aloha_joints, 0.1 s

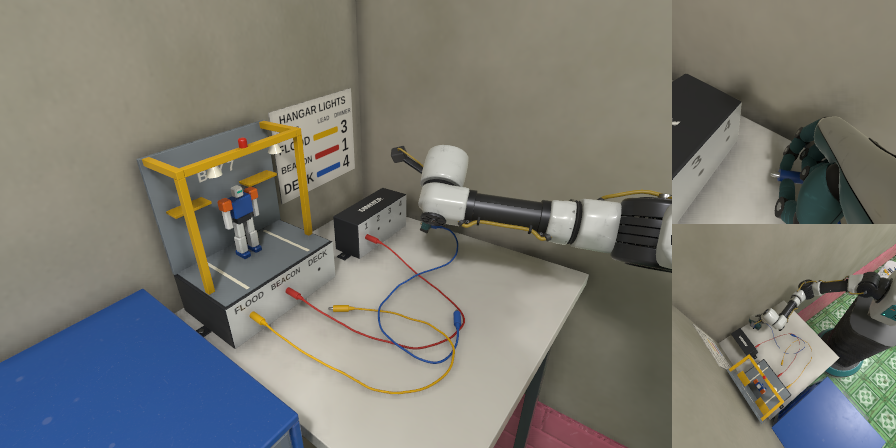R joints 12 62 86 24 -88 113, 422 -683 33, 31 -6 -95, -33 -94 -6, 0, tips 12 36 105, 20 56 108, 7 46 62, -10 43 55, -22 42 50. Torso joints 250. Base. Camera 326 123 497, 31 -82 -48, -94 -32 -7
[0.204, 1.076, 1.507, 0.415, -1.530, 1.967, 0.00, 0.012, 0.036, 0.105, 0.020, 0.056, 0.108, 0.007, 0.046, 0.062, -0.010, 0.043, 0.055, -0.022, 0.042, 0.050, 0.250, 0.000, 0.000, 0.000]

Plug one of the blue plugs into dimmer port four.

[0.214, 1.060, 1.507, 0.392, -1.566, 1.994, 0.00, 0.015, 0.041, 0.103, 0.020, 0.049, 0.103, 0.007, 0.045, 0.062, -0.010, 0.043, 0.055, -0.022, 0.042, 0.050, 0.250, 0.000, 0.000, 0.000]
